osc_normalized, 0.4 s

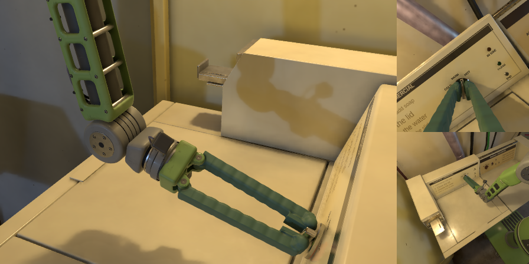R 247 -766 95, 0 -96 -29, -87 14 -47, 9. Camera -260 -834 525, 80 36 -48, 41 -91 1

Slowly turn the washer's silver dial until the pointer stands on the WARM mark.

[0.000, 0.000, 0.000, 0.004, 0.185, 0.057, 1.00]
